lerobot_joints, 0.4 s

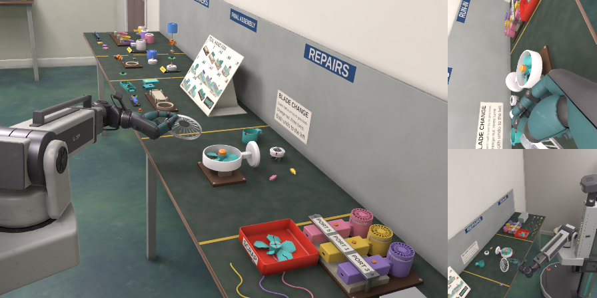R joints -48 77 68 97 85 44, 596 272 141, 97 -12 20, 0 -87 -50, 0, tips 16 43 122, 23 53 121, 7 49 123, -8 29 64, -17 31 56. Torso joints 500. Base. Camera -156 -884 712, 58 69 -44, 78 -62 7
{"j1.pos": -48.2, "j2.pos": 77.4, "j3.pos": 68.4, "j4.pos": 97.2, "j5.pos": 85.2, "j6.pos": 44.0, "grip.pos": 0, "thumb_x.pos": 16.0, "thumb_y.pos": 42.9, "thumb_z.pos": 122.1, "index_x.pos": 23.2, "index_y.pos": 53.3, "index_z.pos": 120.5, "middle_x.pos": 6.9, "middle_y.pos": 49.1, "middle_z.pos": 123.3, "ring_x.pos": -7.8, "ring_y.pos": 28.9, "ring_z.pos": 63.9, "little_x.pos": -17.2, "little_y.pos": 31.0, "little_z.pos": 56.2, "t1.pos": 499.9, "forward.pos": 0.0, "left.pos": 0.0, "turn_left.pos": 0.0}

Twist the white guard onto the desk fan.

{"j1.pos": -48.8, "j2.pos": 75.9, "j3.pos": 66.5, "j4.pos": 99.5, "j5.pos": 84.7, "j6.pos": 59.3, "grip.pos": 0, "thumb_x.pos": 10.8, "thumb_y.pos": 57.0, "thumb_z.pos": 115.0, "index_x.pos": 22.8, "index_y.pos": 50.5, "index_z.pos": 119.8, "middle_x.pos": 5.4, "middle_y.pos": 40.8, "middle_z.pos": 118.6, "ring_x.pos": -8.1, "ring_y.pos": 29.4, "ring_z.pos": 62.3, "little_x.pos": -16.7, "little_y.pos": 31.0, "little_z.pos": 56.9, "t1.pos": 499.9, "forward.pos": -0.1, "left.pos": 0.0, "turn_left.pos": 0.0}
